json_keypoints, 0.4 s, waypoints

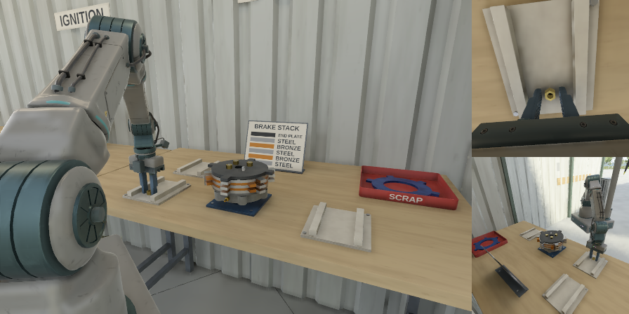R 332 549 22, 0 0 -100, 49 -87 0, 30. Base. Camera 90 -324 370, 55 79 -27, 82 -57 -2
{"arm": {"points": [331.5, 549.1, 142.0, 319.4, 571.3, 22.0, 343.6, 527.7, 21.9]}, "base": [0.0, 0.0, 0.000]}

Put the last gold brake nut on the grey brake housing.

{"arm": {"points": [331.3, 548.2, 142.7, 326.7, 557.4, 22.8, 336.4, 539.9, 22.7]}}
